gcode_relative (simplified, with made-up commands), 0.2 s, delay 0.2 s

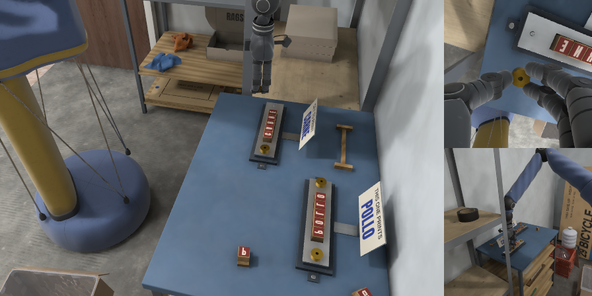R 585 -551 97, -2 -1 -100, -44 -90 2, 13, tips 0 -18 175, 15 18 177, -15 18 177. Base. Camera 34 -1345 761, 33 63 -70, 88 -47 -1

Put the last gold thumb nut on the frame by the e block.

G91 G1 X8.7 Y-14.6 Z-2.0 A-0.3 B-0.1 C18.3 S0.0
